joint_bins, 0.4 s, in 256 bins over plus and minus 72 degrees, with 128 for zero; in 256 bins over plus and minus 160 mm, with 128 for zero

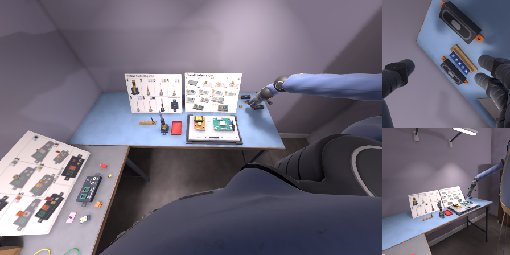R joints 94 90 -121 108 -36 -44 -12, 644 -810 884, 48 -48 -73, -10 80 -59, 94, tips 0 -59 176, 15 57 178, -15 57 178. Torso joints 770. Base. Head -22 54. Camera 121 -38 1575, 54 -21 -81, -37 -93 -1

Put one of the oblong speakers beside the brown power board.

129 108 139 91 94 180 173 157 128 128 128 128 128 128 128 128 128 128 128 128 128 128 128
